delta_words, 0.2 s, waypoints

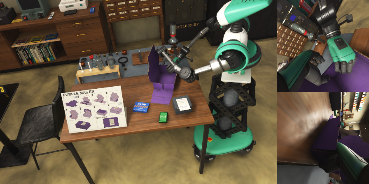R 124 1249 1599, -61 76 22, -31 3 -95, 9, tips 13 33 125, 21 56 124, 4 58 124, -12 56 121, -27 57 109. L 85 1157 1612, -18 98 12, -42 3 -91, 48, tips 16 -16 125, 21 -78 125, 4 -80 125, -12 -79 122, -28 -81 109. Base. Camera 2069, -8 67 73, 99 12 0

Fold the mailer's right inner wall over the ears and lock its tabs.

R left 6 down 19 away 8 tipleft 1 close 9t504516495i500496499m500499499r500499499l500500500 L left 13 down 3 near 40 ccw 5 tipright 2 open 2t500502500i500499500m500500500r500499500l500499500
